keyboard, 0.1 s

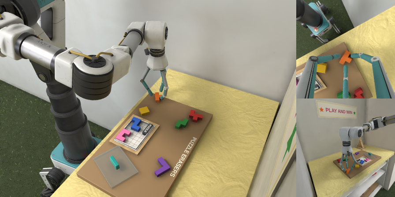R 12 745 877, 0 100 0, 100 0 2, 42, tips 0 -28 200, 24 14 200, -23 14 200. Camera 800, -3 66 75, 100 4 0

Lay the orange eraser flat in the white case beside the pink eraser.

> d1 f5 s1 x10 thumb 0 3 0 index -3 -2 0 middle 2 -2 0
